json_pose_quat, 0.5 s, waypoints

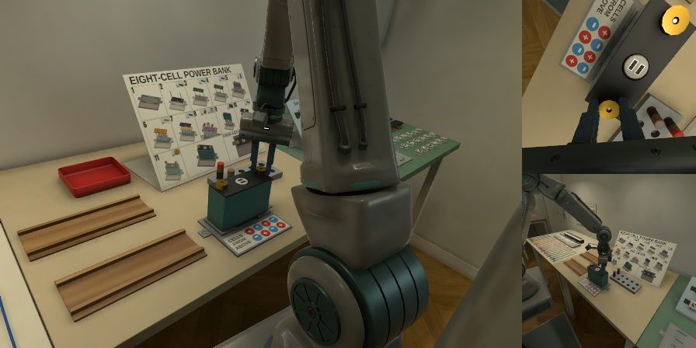R 464 -181 925, -1 0 -100, 69 73 0, 23. Camera -66 250 1282, 68 -56 -48, -58 -81 12
{"arm": {"position": [0.464, -0.181, 0.925], "rotation": [0.005, -0.369, -0.930, 0.001], "gripper": 0.023}}

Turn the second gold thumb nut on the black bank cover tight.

{"arm": {"position": [0.464, -0.182, 0.924], "rotation": [0.002, -0.795, -0.607, 0.004], "gripper": 0.000}}
